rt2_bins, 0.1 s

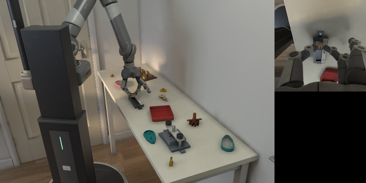R 231 -318 56, 3 -5 -100, 50 -87 6, 19, tips 0 -22 176, 30 98 176, 0 20 178, -30 98 176. Base. Camera -1171 -641 749, 88 19 -43, 18 -98 -5

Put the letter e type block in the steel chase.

0 128 129 127 128 128 128 248 128 128 128 128 128 128 128 128 128 128 128 128 128 128 128
